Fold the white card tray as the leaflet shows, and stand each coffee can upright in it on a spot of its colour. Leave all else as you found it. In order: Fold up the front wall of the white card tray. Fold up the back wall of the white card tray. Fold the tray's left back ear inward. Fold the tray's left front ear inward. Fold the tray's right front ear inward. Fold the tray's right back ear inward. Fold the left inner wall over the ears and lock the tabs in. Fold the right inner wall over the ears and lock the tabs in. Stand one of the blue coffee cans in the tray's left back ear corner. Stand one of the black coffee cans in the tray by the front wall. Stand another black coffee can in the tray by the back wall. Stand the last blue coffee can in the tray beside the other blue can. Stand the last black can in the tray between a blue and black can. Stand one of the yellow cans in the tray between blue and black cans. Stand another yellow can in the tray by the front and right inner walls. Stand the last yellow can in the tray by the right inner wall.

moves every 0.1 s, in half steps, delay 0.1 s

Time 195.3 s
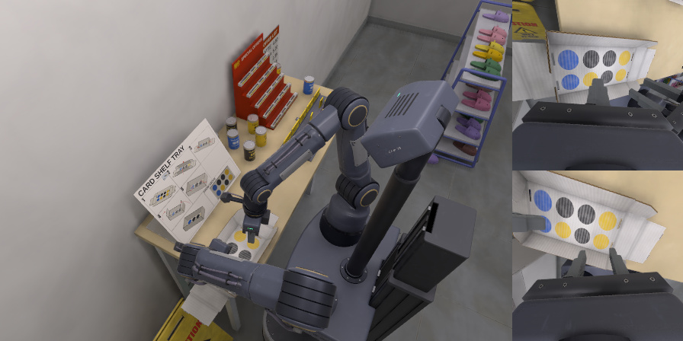C551 R502736380492599490510511599030e567645425 L479740360523591535550458576000e522648302

R550502507497464510500 L512534519491500505500
R550502509496466511500 L512536516494500505500
R552502508495466509500 L509536511495500504500
R552502508495466509500 L507534510495500504500
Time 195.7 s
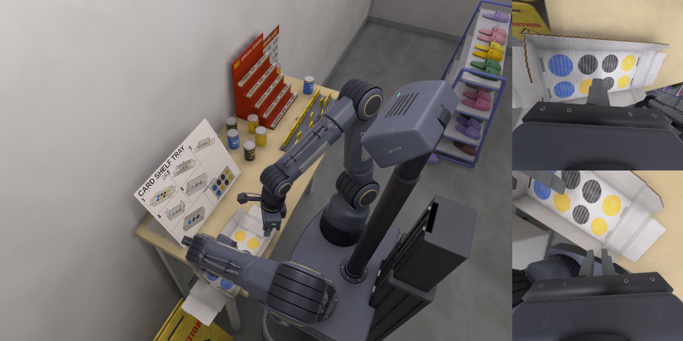C551 R512737381488598484486514598000e578645432 L481747364520593531551464578000e517648305

R548502506497468510500 L506532505
R545502506497470510500 L503528500
R528502504498480504500 L502516499
hold
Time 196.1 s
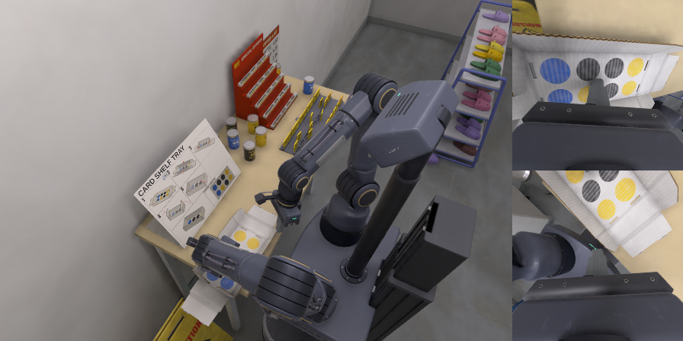C551 R522738383485597478462515591000e587645436 L481753365519594529552465578000e514648307

R500500500500500500500
hold
hold
hold
